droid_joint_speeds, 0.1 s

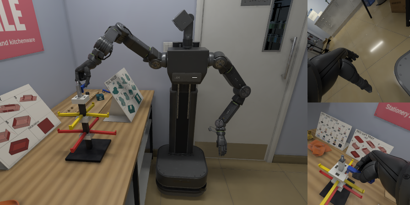R joints -29 136 14 81 -87 63 -68, 579 -506 1132, 38 5 -93, 7 -100 -3, 7, tips 14 28 104, 18 48 105, 4 47 105, -8 34 55, -18 33 50. L joints -14 46 -67 82 -59 -39 123, 171 268 491, 0 0 -100, -100 0 0, 81, tips 13 10 103, 18 -89 104, 3 -90 105, -11 -90 102, -24 -88 86. Torso joints 693. Base. Camera 1354 -103 1386, -91 -9 -39, -9 100 -2

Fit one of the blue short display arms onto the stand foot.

[-0.11, -0.14, 0.19, 0.05, -0.22, 0.08, 0.10, 1.00, 0.000, 0.000, 0.000, 0.000, 0.000, 0.000, 0.000, 0.000, 0.000, 0.000, 0.000, 0.000, 0.000, 0.000, 0.000, 0.00, 0.00, 0.00, 0.00, 0.00, 0.00, 0.00, 0.00, 0.000, 0.000, 0.000, 0.000, 0.000, 0.000, 0.000, 0.000, 0.000, 0.000, 0.000, 0.000, 0.000, 0.000, 0.000, -0.001, 0.000, 0.000, 0.00]
